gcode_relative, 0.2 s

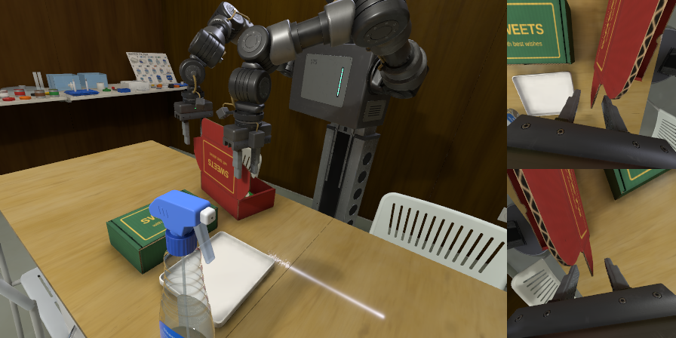R 613 -82 175, -2 0 -100, 100 6 -2, 47. L 594 200 175, -2 0 -100, -100 -6 2, 40. Base. Camera 931 698 457, -53 -74 -42, -83 56 7

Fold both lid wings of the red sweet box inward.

T1 G91 G1 X0.7 Y0.0 Z0.8 A0.1 B-0.3 C0.3 S7.5
T2 G91 G1 X-0.7 Y0.7 Z-0.4 A-0.1 B0.1 C-0.3 S0.0
